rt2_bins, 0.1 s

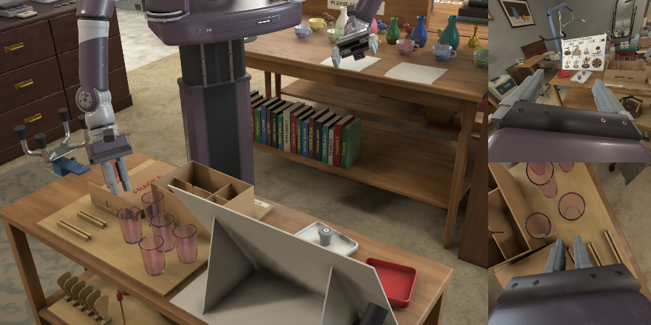R 432 -438 112, 41 6 -91, 22 -97 3, 20. L 349 251 304, 83 -56 -7, -54 -76 -37, 94. Base. Camera 1592 -537 796, -82 30 -49, 37 93 -5

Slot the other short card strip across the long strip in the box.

0 118 124 128 130 125 142 201 128 128 128 128 128 128 0 128 128 128
